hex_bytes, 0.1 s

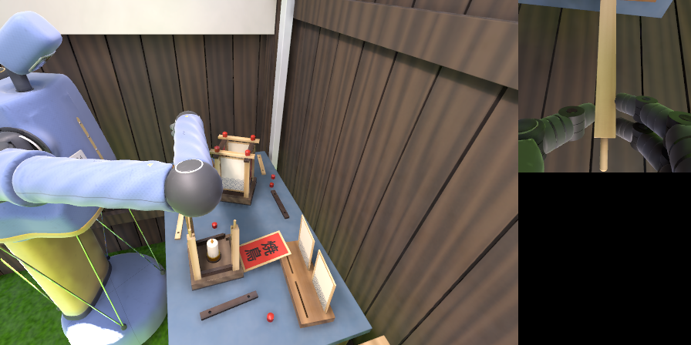R -331 591 1116, -30 50 81, -94 0 -34, 16, tips 0 -20 176, 15 19 178, -15 20 177. Base. Camera 1626, 3 60 80, 100 -5 0

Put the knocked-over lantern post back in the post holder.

812824804800800800FD0800800800800800800800800800800800800
